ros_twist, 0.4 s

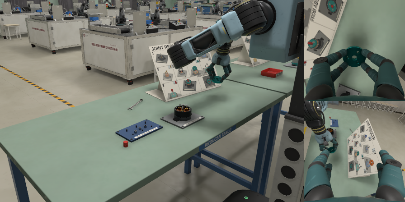R 418 -217 345, 30 76 -57, 95 -22 21, 112, tips 19 -66 131, 19 66 131, -19 66 131, -19 -66 131. L 333 -29 127, 19 -16 -97, -95 -29 -14, 32, tips 19 24 130, 19 -24 130, -19 -25 130, -19 24 130. Base. Camera -385 1126 525, 67 -64 -37, -70 -72 -1

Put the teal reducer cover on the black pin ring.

right_twist: {linear: {x: 0.000, y: 0.001, z: 0.000}, angular: {x: 0.00, y: 0.00, z: 0.00}}
right_gripper: {position: 0.112}
right_thumb: {thumb_x: 0.000, thumb_y: 0.000, thumb_z: 0.000}
right_index: {index_x: 0.000, index_y: 0.000, index_z: 0.000}
right_middle: {middle_x: 0.000, middle_y: 0.000, middle_z: 0.000}
right_ring: {ring_x: 0.000, ring_y: 0.000, ring_z: 0.000}
left_twist: {linear: {x: 0.027, y: 0.100, z: 0.004}, angular: {x: 0.05, y: -0.20, z: -0.45}}
left_gripper: {position: 0.017}
left_thumb: {thumb_x: 0.000, thumb_y: 0.000, thumb_z: 0.000}
left_index: {index_x: 0.000, index_y: 0.000, index_z: 0.000}
left_middle: {middle_x: 0.000, middle_y: 0.000, middle_z: 0.000}
left_ring: {ring_x: 0.000, ring_y: 0.000, ring_z: 0.000}
cmd_vel: {linear: {x: 0.000, y: 0.000}, angular: {z: 0.000}}
